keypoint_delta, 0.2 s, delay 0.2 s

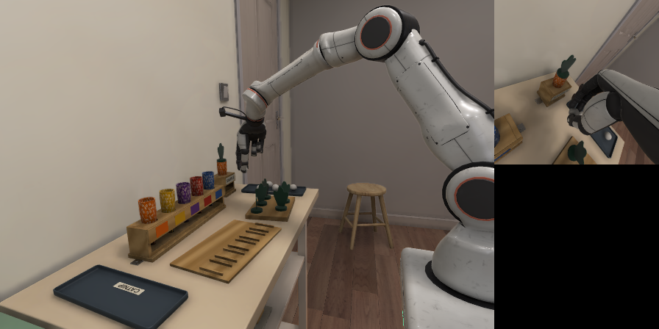R -24 214 1068, -10 99 1, -10 -2 100, 15, tips 22 48 176, 34 82 178, 9 85 177, -14 58 87, -31 57 78. Base. Camera 1103, -1 19 98, 100 4 0

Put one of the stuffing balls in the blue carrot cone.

R440463429517501502508502491t500502500i500499500m500499500r500500500l501500500 B500500500
